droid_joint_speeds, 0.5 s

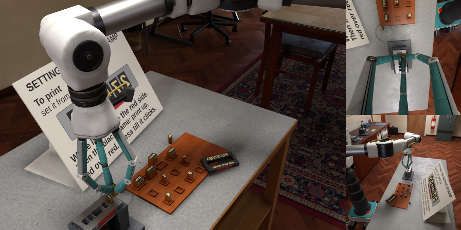R joints 93 -2 -100 61 -83 87 106, 532 156 141, -5 -6 -100, -73 69 0, 6, tips 0 -12 200, 10 7 200, -3 2 198. Torso joints 380. Base. Camera 190 571 650, 37 -75 -55, -89 -45 0

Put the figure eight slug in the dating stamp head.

[-0.04, -0.06, -0.02, -0.11, -0.01, -0.01, -0.14, 1.00, 0.000, 0.000, 0.000, 0.000, 0.000, 0.000, 0.000, 0.000, 0.000, 0.000, 0.000, 0.000, 0.000]
